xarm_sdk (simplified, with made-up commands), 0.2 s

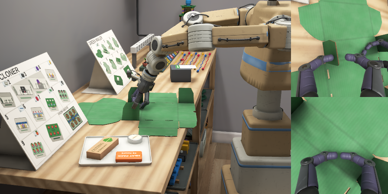R 575 -62 799, 35 26 -90, 59 -80 0, 5, tips 0 -12 126, 0 9 126. L 573 61 858, 40 -29 -87, -13 -96 25, 27, tips 0 21 130, 0 -22 131. Base. Camera 439 1738 1409, 5 -95 -29, -100 -5 0
right.set_servo_cartesian([574.6, -62.3, 799.3, -180.0, -26.0, 36.4])
right.set_gripper_position(31)
right.move_thumb(0.0, -12.1, 125.7)
right.move_index(0.0, 9.1, 126.1)
left.set_servo_cartesian([572.8, 60.9, 858.0, 163.7, -25.1, -0.7])
left.set_gripper_position(180)
left.move_thumb(0.0, 21.4, 130.4)
left.move_index(0.0, -21.9, 130.8)
base.move(0.0, 0.0, 0.0)

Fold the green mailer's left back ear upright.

right.set_servo_cartesian([573.0, -65.4, 790.5, -180.1, -25.7, 36.3])
right.set_gripper_position(86)
right.move_thumb(0.0, -14.8, 129.3)
right.move_index(0.0, 14.3, 130.3)
left.set_servo_cartesian([573.0, 46.0, 844.9, 163.7, -25.2, -0.7])
left.set_gripper_position(162)
left.move_index(0.0, -19.7, 130.1)
base.move(0.0, -0.1, 0.0)
